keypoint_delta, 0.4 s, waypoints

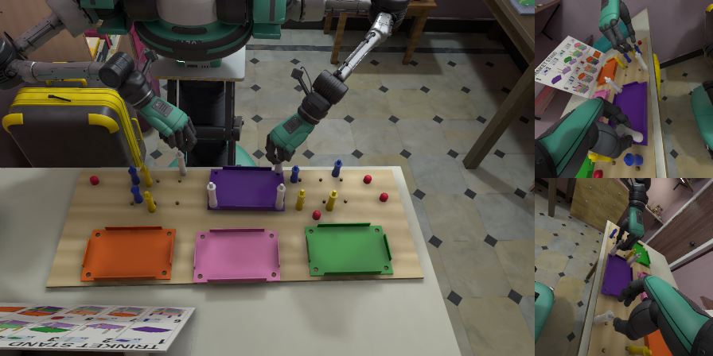R -183 726 653, 0 100 -1, 94 -1 -33, 28, tips 15 26 124, 24 69 125, 6 69 125, -10 40 66, -21 39 60. L 72 765 653, 0 100 0, 86 0 52, 9, tips 15 -34 124, 23 -58 125, 6 -57 125, -10 -40 58, -21 -41 52. Camera 862, 4 80 60, 100 -5 0

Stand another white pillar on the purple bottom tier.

R498512501503500499495501503t500500499i500500500m500500500r500500499l500500500 L501501500492499495507499505t501485495i499508497m500507496r500499499l500500499
